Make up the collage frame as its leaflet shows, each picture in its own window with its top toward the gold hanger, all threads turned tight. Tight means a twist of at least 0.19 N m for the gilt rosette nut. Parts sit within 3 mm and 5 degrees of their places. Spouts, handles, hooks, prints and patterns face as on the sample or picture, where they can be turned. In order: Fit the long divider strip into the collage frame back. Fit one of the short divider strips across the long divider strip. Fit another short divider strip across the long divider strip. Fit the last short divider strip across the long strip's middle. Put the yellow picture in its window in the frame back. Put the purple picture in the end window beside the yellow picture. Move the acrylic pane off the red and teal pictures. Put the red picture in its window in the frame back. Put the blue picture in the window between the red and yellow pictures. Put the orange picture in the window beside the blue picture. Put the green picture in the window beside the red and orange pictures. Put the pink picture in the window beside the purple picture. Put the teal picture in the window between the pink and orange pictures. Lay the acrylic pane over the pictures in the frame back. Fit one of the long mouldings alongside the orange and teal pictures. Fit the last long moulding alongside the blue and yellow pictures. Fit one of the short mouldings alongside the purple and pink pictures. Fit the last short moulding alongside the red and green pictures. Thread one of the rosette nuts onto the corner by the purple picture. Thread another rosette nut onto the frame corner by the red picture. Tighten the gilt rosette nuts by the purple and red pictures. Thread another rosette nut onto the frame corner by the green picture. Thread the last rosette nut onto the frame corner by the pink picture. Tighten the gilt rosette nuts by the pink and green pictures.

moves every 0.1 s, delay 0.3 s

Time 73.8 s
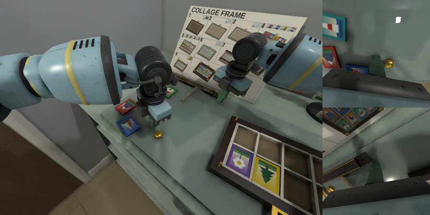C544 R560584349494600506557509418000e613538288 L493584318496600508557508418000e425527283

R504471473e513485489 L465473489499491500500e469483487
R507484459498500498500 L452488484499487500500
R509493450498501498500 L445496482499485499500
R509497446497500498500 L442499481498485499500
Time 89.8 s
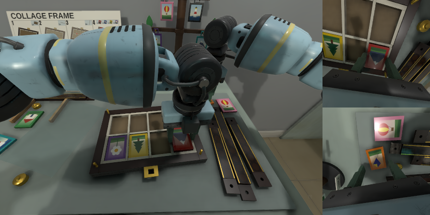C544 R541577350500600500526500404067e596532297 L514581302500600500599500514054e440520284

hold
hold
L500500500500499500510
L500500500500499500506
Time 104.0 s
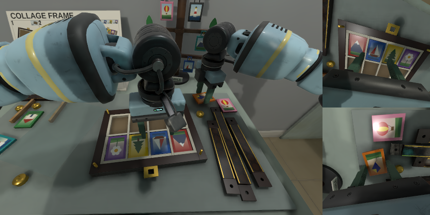C544 R540577349500600500528500404054e595533297 L496571301500600500403500476065e419524282

R454498468500457500500e481500506 L441500513500455501500
R453500467500457500500e476499507 L442500513499456501500
R453500468499457500500 L442500513500455500500
R453500468499457500500 L441499513500455500500
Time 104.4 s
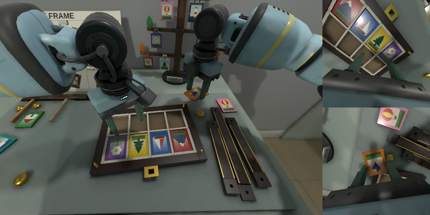C544 R526570338500600500569500427054e589530298 L471570306501600500436501423065e399524273

R455502469500459500500 L442500512500456501500e470501475
R461506472500463501500 L442500513500456501500e475499476
R476516482500476501500 L443500513500456500500e478500477
R490524493500490500500 L442499513500456500500
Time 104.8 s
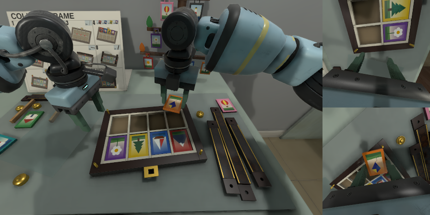C544 R506570324501600500599499484054e576530301 L445570311501600500498500400065e385525262

R498519499 L442500513500456501500
R499507500 L442500513500456501500
L441500513500456501500
L442500513500456501500
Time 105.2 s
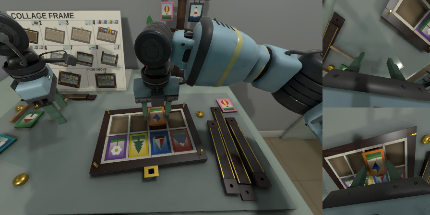C544 R497578318500600500599500514054e572534302 L420570316501600500561499421065e376525252

R501500500 L444502513500457500500e495499494
L449506511500461500500
L467516507500475501500
L486525503500489501500
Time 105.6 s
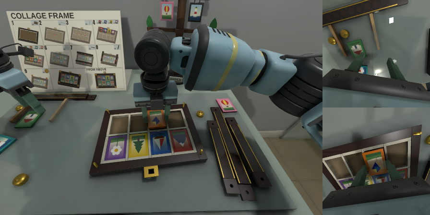C544 R497578318500600500599500513054e572534302 L394570321500600500597500475065e373526248

L498518502
hold
L501500500
hold
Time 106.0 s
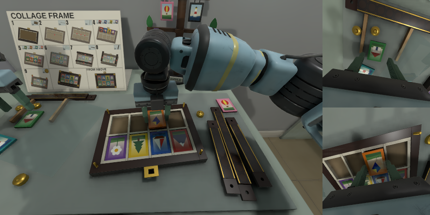C544 R497578317500600500599500513054e572534302 L382578323500600499600500507065e372529248

hold
hold
hold
hold
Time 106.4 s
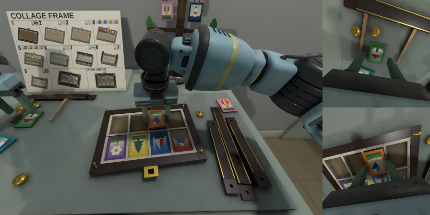C544 R497578317500600500599500513054e572534302 L382578323500600500600500507065e372529248

hold
R500501500
R501502501
R502503501
R501504500
R500506500
R500506500
R500504500
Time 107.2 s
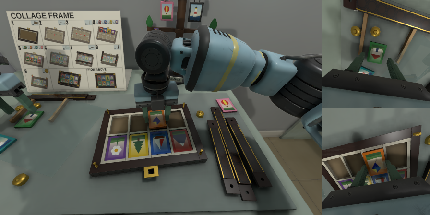C544 R498579318500600500599500513054e572535302 L382578323500600500600500507065e372529248

hold
hold
hold
R500500500500500500510 L500509499
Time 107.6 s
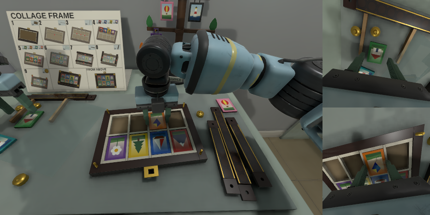C544 R498581318500600500599500513054e572536302 L382578323500600500600500507065e372529248

R500498500500500500506 L500517498
R500490500 L500521498500501500500
R500482500 L500518500
R500486499 L500511500
R500495500 L500503500
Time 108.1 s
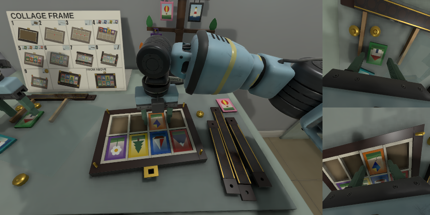C544 R498581318500600500599500513060e572535302 L382583323500600500600500506065e371531247

R500499500
L500500500500500500487
hold
hold
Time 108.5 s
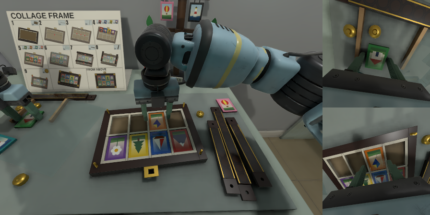C544 R498576318500600500599500513060e572533302 L382587323500600500600500506065e371533247

L500500500500500500496
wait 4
R505490502500503500526e504491499 L500485500
R513481505500509500500 L501469500
R532484512500521500500 L511461499
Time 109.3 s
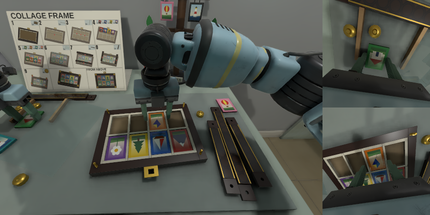C544 R498576318500600500599500513060e572533302 L382587323500600500600500506054e371533247

R550494519500533500500 L524465499500499500500
R559499523500540501500e546500490 L542478499e507485509
R560501523499541500500e545499487 L556491499
R560501522499541500500e542499485 L562498498500499500500
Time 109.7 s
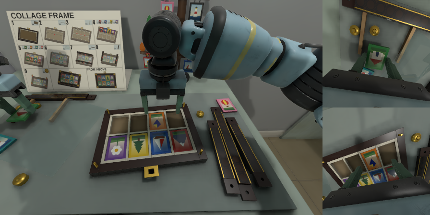C544 R508570321501600500600499491086e583530300 L386574323500600500600500506054e373528248

R560500523500541500500 L564501499500498500500
R561499523501541500500 L564500499
R561501522500541499500 L564501498499499500500
R558502522500540499500 L563500498
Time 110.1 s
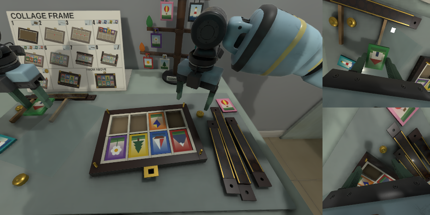C544 R533570331500600499576500435086e601530294 L409570323500600501600500508054e378524255

R553505520500536500500e521502487 L563500499500499499500
R535515513500524500500e515504490 L564500499500499499500e534493525
R516523506500511500500 L564500499500499500500
R503517501 L563500499500498500500
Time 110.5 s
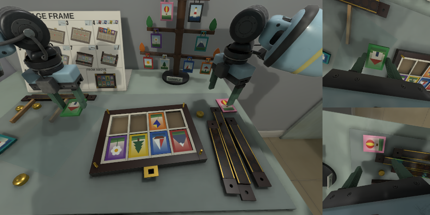C544 R558571341500600500525500403086e613532288 L437570323499600500600501509054e390523266

R501506500 L563501498
L564500499
L564500499500499500500
L564500499
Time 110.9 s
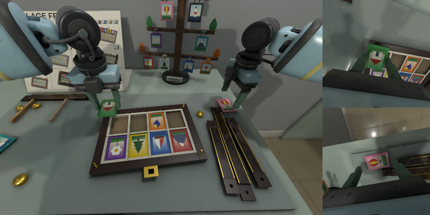C544 R565578344499600500509500400086e615534286 L465570323500600500599500512054e408520276

L563500499501499500500e554496509
L560503498501499499500
L553507499501499499500
L533519500
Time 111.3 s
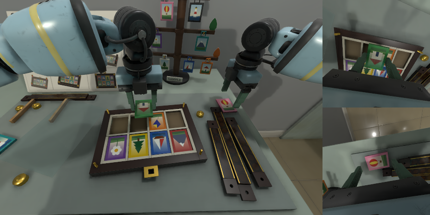C544 R565578344500600500509500400086e615534286 L496570323499600500599501513054e431520283

L513527500
R499500500 L502520500
L499507500
hold
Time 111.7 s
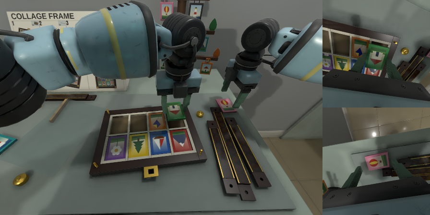C544 R565578344500600500509500400086e615534286 L512578323500600500599500514054e445524284

hold
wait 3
L500500500
L500502500
L499503500
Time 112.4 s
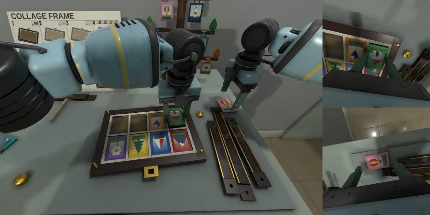C544 R565578344499600500509500400086e615534286 L512580323500600500599500514054e445525285

L499503500
L500503500
L500504500
L500503500
hold
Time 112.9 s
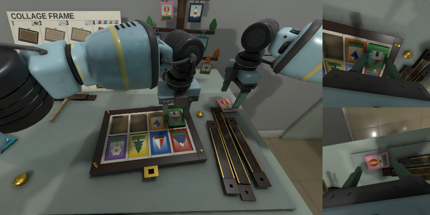C544 R565578344500600500509500400086e615534286 L511581323500600500599500514054e444525285

hold
R499508498 L500501500500500500510
R498516497 L500499500500500500506
R499519497 L500490500
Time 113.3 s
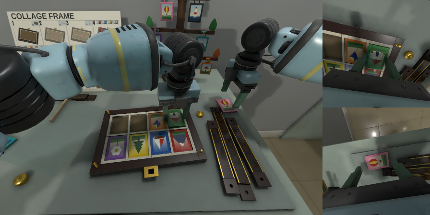C544 R565578344500600500509500400086e615534287 L511582323500600501599500514054e444526285

R500517498 L500481500
R500510499 L501485499
hold
hold
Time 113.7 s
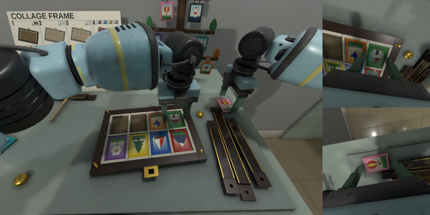C544 R564584343500600500509500400086e616537286 L511579323500600501599500514060e444524284

R499500500500500499485
hold
R500500500
hold
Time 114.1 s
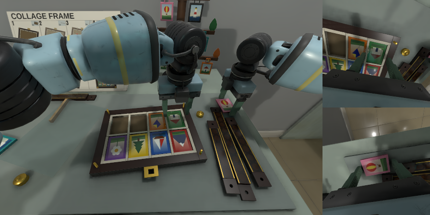C544 R565586343500600500509500400084e616538286 L512576323500600501599500514060e445523284

hold
R500500500500500500496
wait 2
R500484500 L495489500500502500507
R498469500500499500500 L487480498500505500500
R489463498500491501500 L468483495500512500500
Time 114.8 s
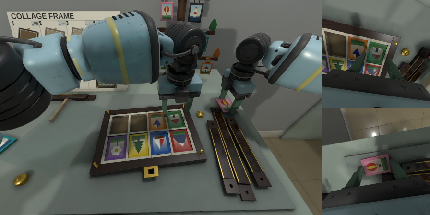C544 R564586343500600500509500400073e616538286 L512576323500600501599500514060e445523284

R479469494500481500500e490485506 L450494492500521500500
R466482491500469500500e485488509 L440500491499524500500e440500493
R457493489500461500500 L438500490499525500500e442499488
R453498488500457500500 L439499490500526500500e443501483
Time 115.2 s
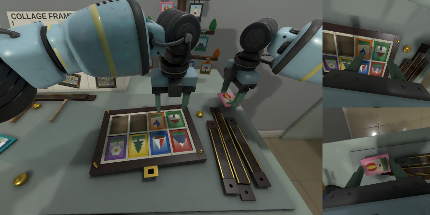C544 R560572342500600500523500403073e613532288 L499570320500600501600500496067e431520283

R453500487500456500500 L439500490500526500500e445506480
R452500487500456500500 L439500490499525500500
R452500487500456500500 L438500490499525500500
R452501487500456500500 L438500490500525501500
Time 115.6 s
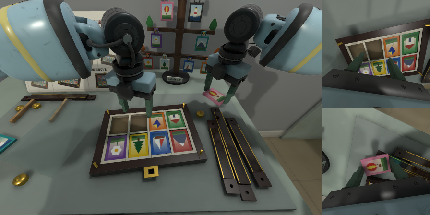C544 R543570337500600500570500429073e603530293 L475570316501600501593500463067e406521276

R452500487500455500500e466498511 L438500490500526501500
R453500488500456500500e466498509 L439499490499526500500
R453500487500455500500e463498508 L438499490499526500500
R453500487500456500500 L439500490500525500500
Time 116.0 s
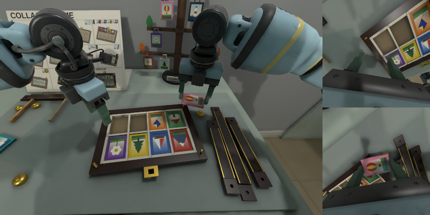C544 R520570330500600500600500496073e589530299 L445570311500600500569500428067e386525263

R452500487501456500500 L439500490500525500500
R452501487500455500500 L438500491500526500500
R453500487500455500500 L439500491500526500500e479504464
R453500487500456501500 L439500490500526500500
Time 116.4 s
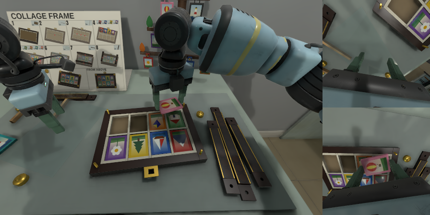C544 R502570325500600500586500552073e571531301 L422570306500600500542500409067e371529247

R453500487501456501500 L440500490500525501500
R455502488501457500500e457497493 L441502491500524501500
R459505489501461500500e459498492 L446506492500523500500
R474516493500475500500e477506494 L466516495500515500500
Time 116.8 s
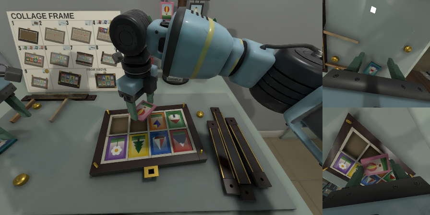C544 R482571319500600499535501594073e553531300 L395570302500600500504500400067e364531232

R489525497500489501500 L488524498
R498519500500497501500 L499518500500502501500
hold
L500500500
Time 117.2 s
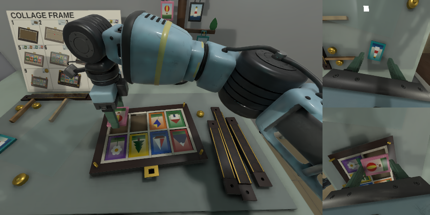C544 R467576315500600500488500599073e542533298 L376575298500600500478500402067e361534225

hold
hold
hold
hold
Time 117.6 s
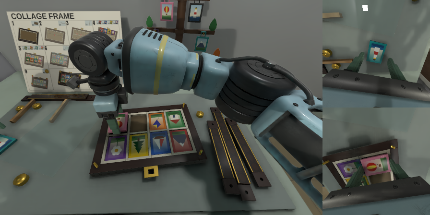C544 R467579315500600500487500599073e541534298 L376578298500600499477499403067e361535224

hold
R501501500
R501503500
R501504500
R500504500
R500504500
R500504500
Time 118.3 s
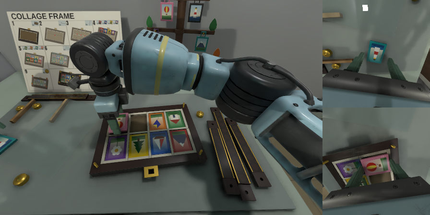C544 R467580315500600500487500599073e542535298 L376578298500600499477499403067e361535224

hold
R500500500
hold
hold
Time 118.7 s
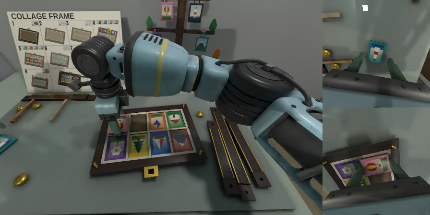C544 R467581315500600500487500599073e542535298 L376578298500600499477499403067e361535224

hold
hold
hold
hold
R500500501
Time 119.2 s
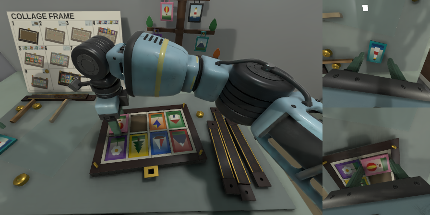C544 R467581315500600500487500599073e542535298 L376578298500600499477499403067e361535224

R499501501
R500501501
hold
R501500500
R501500499
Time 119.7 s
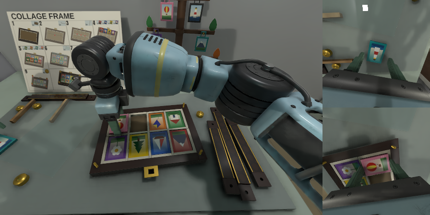C544 R467581316500600500487500599073e542536298 L376578298500600499477499403067e361535224

hold
R500501499
R499501500
hold
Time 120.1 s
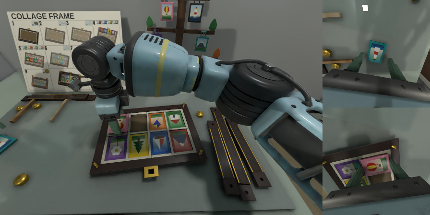C544 R467581315499600500487500599073e542536298 L376578298500600499477499403067e361535224

hold
hold
hold
R500500500500500500510 L500509500
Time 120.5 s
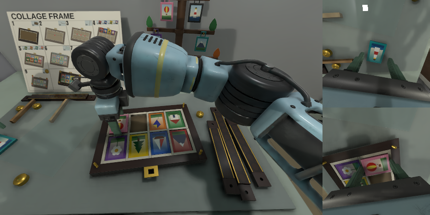C544 R467581315500600500487500599073e542536298 L376578298500600499477499403067e361535224

R501499500500500500506 L500517501500501500500
R500490500 L500520501
R500481500 L500519500
R500485500 L500511499
hold
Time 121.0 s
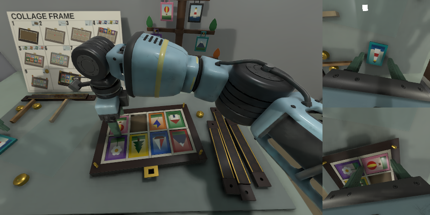C544 R467578315500600500487500599079e542535298 L376585298500600499476499403067e361536224

hold
L500500501500500500484
hold
hold
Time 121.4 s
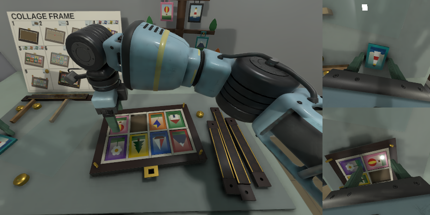C544 R467576315500600500487500599079e541533298 L376587298500600499476499403067e361537224

hold
hold
L500500500500500500496
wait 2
R502487501 L500486500
R508476502 L502471500500499500500
R528479505 L510463501500495500500
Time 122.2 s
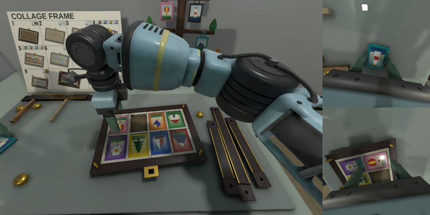C544 R467576315500600500487500599079e541533298 L376587298500600499476499403054e361537224

R547489509e546495509 L520465503500490500500
R559496511 L536477506500481500500
R560497511 L549489508500474500500
R561498511 L556497509499470500500e512493529
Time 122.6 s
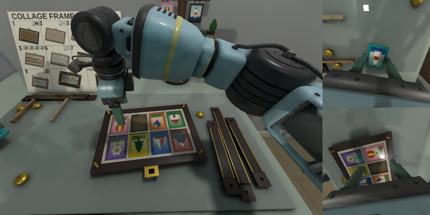C544 R478568318500600500487500599079e552530300 L380574299500600500484500401054e362534227

R560497511500500499500e554494496 L558500510499469500500e515491531
R561497511e554487491 L560500510500468500500
R560496511e551492488 L559500510500468500500
R559497511 L558500510500468500500
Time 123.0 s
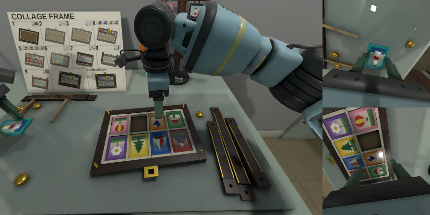C544 R505567323500600500487500599079e577530301 L403570304500600499526499403054e367530238

R560498511 L559501510500467500500
R561497511 L560500510500467500500
R561497511500500499500e541501479 L560500510500468500500
R561497511e536500479 L559500510501468500500
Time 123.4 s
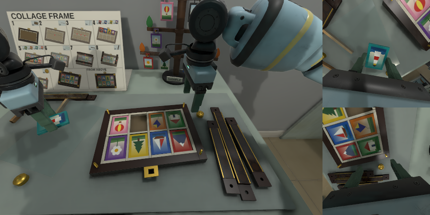C544 R530565327500600500487500599079e598529295 L429570308500600499567500426054e377527254

R560497511e533501478 L558500510501468500500
R561498511 L558501510500467500500
R559498511500500499500 L559501510500468500500
R549499508 L554504509500471500500
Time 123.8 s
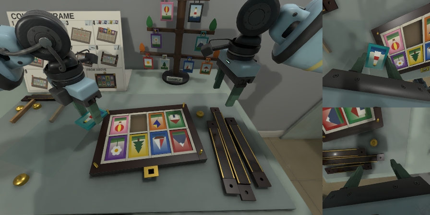C544 R560565333500600500487500599079e615530286 L458571314500600500596500471054e393525269

R535498506 L546509508501474500500
R519498504 L528519505501484500500
R506499501 L510526502500494500500
L500519501
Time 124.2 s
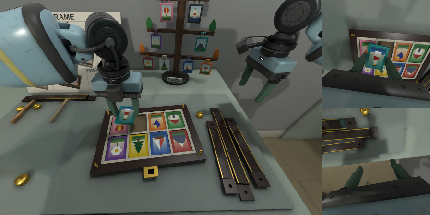C544 R579564337500600500487500599079e623532279 L480574318499600500599501512054e412524279

R499500500
hold
hold
L500500500
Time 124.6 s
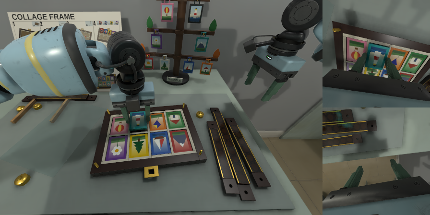C544 R579564337500600500487500599079e624532279 L481580318500600499599500514054e414527281

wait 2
L500501499
L500502499
L500503499
L501504499
L500505500
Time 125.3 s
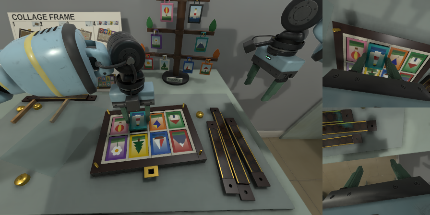C544 R579564337500600500487500599079e624532279 L481581318500600500599500514054e414527281

L500505500e500498500
Re500497500 L500504500
hold
L500500500
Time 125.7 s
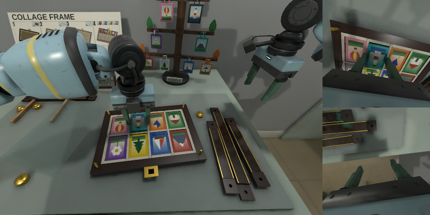C544 R579564337500600500487500599079e624532279 L481582318500600500599500514054e414528281

hold
hold
L500500500500500500510
L500500500500500500506
